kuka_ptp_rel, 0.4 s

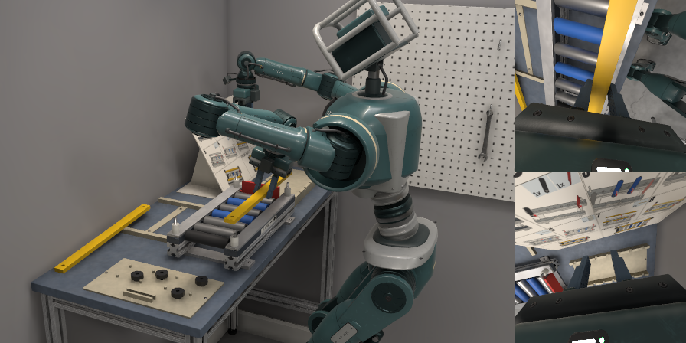R joints 91 48 -74 75 -95 106 27, 540 -342 1020, 0 -1 -100, -2 -100 1, 38. L joints 109 26 -103 138 -95 79 22, 298 67 948, 24 0 -97, -97 1 -24, 29. Torso joints 363. Base. Camera -318 1537 1586, 37 -86 -34, -92 -40 1

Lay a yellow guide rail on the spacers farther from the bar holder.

R: PTP_REL {A1 0.00, A2 0.04, A3 0.01, A4 0.08, A5 0.01, A6 0.01, A7 0.04}
L: PTP_REL {A1 -1.15, A2 -0.70, A3 -1.17, A4 0.89, A5 -2.18, A6 -0.24, A7 1.91}
L: GRIP(0.1)
